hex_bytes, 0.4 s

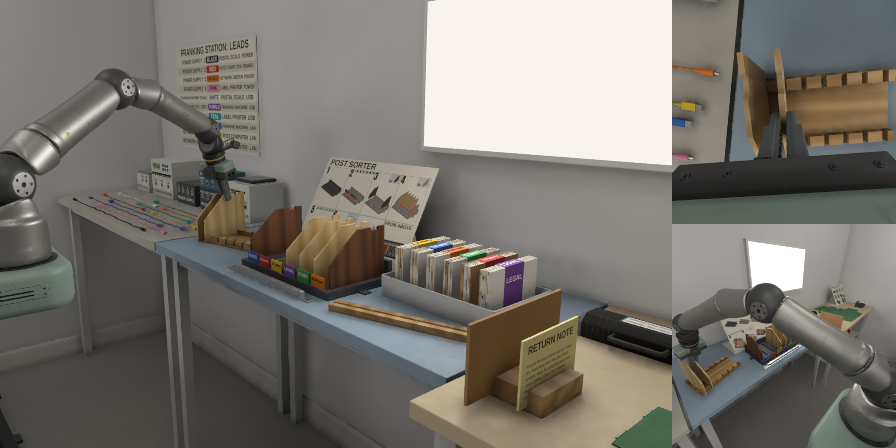R -351 299 1813, 18 96 23, 79 0 -61, 5. Base. Camera 1238, 0 21 98, 100 0 0

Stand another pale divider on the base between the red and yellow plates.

87B80864B800800800FFF800800800
